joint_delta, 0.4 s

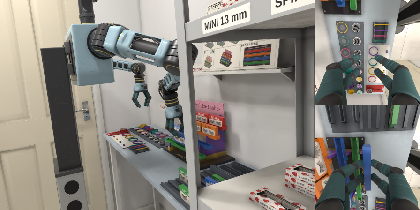R joints 64 51 -101 122 -131 72 81, 367 -156 158, 17 0 -99, -99 0 -17, 11, tips 18 -14 130, 19 13 131, -19 13 131, -19 -14 131. L joints 75 78 -94 126 -104 77 -130, 368 294 245, 1 0 -100, -100 -1 -1, 32, tips 19 24 131, 19 -24 132, -19 -25 132, -19 24 131. Torso joints 901. Base. Camera -145 -1118 451, 39 91 -14, 91 -41 -9

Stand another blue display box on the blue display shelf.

R527307535328530522506489t500508497i500486494m500486494r500516493 L499500499500499498500499t500500500i500500500m500500500r500500500 T501 B500500500
